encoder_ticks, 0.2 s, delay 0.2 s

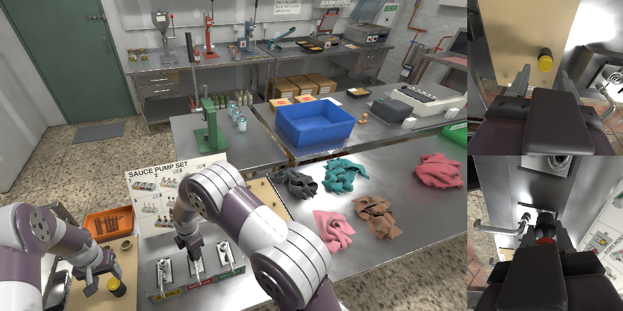R joints -29 34 33 85 0 28 -84, 416 9 952, -1 -1 -100, 92 39 -1, 40. L joints 16 19 52 86 0 24 -15, 404 286 951, 1 0 -100, 2 -100 0, 58. Torso joints 814. Base. Camera 24 -22 1700, 73 -22 -65, -28 -96 0
1716,2440,2418,3015,2045,2371,1097,40,2227,2259,2636,3023,2050,2316,1878,58,814,0,0,2048

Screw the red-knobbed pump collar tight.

1717,2441,2420,3012,2046,2369,1723,31,2227,2260,2636,3022,2050,2317,1879,58,814,0,0,2048
